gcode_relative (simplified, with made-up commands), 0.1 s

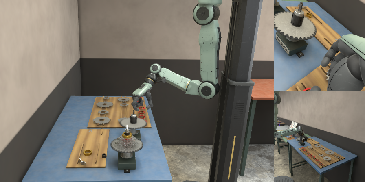R 396 6 103, -10 17 -98, 81 58 1, 31, tips 21 21 131, 21 91 132, 8 53 90, -13 48 80. Base. Camera 298 1452 678, 9 -95 -30, -99 -10 2

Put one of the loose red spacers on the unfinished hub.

G91 G1 X-1.3 Y-4.4 Z-12.0 A0.4 B0.5 C-1.7 S31.3
